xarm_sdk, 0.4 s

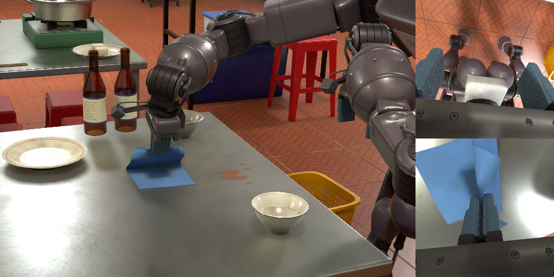R 840 -197 693, -2 -30 -95, -5 -95 30, 2. L 491 64 801, 0 0 -100, 0 -100 0, 94. Camera 1310 1191 1273, -36 -86 -36, -93 38 3
right.set_servo_cartesian([840.2, -196.7, 693.3, 162.7, 0.1, -2.9])
right.set_gripper_position(22)
left.set_servo_cartesian([490.6, 63.9, 801.3, -179.9, 0.0, -0.1])
left.set_gripper_position(850)

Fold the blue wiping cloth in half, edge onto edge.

right.set_servo_cartesian([837.0, -166.3, 654.2, 159.5, 0.0, -5.2])
right.set_gripper_position(8)
left.set_servo_cartesian([490.6, 63.9, 801.0, -179.9, 0.1, -0.1])
